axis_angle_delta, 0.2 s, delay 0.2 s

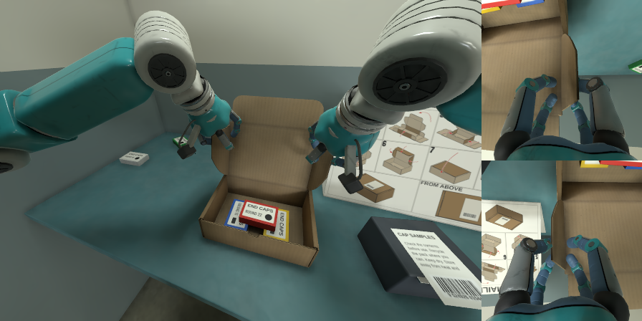R 484 -29 967, 59 10 -80, 48 76 44, 25, tips 0 -20 123, 20 0 123, 0 19 123, -20 0 123. L 478 191 964, 59 -7 -81, -52 73 -44, 27, tips 0 21 124, 20 0 123, 0 -19 123, -20 0 123. Base. Head 21 35. Camera 159 31 1142, 77 29 -57, 35 -94 0

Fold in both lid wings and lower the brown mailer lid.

right position: 0.0 0.2 -0.1; rotation: -0.01 0.02 1.00 2.5; gripper: 2.1; thumb: 0.0 0.1 0.0; index: -0.5 0.0 0.0; middle: 0.0 -0.4 0.1; ring: 0.6 0.0 0.0
left position: -1.0 -0.1 0.0; rotation: 0.00 0.02 1.00 3.0; gripper: 0.9; thumb: 0.0 -0.2 -0.1; index: -0.5 0.0 0.0; middle: 0.0 0.5 0.0; ring: 0.5 0.0 0.0
base: 0.0 0.0 0.0
head: 0.0 0.1
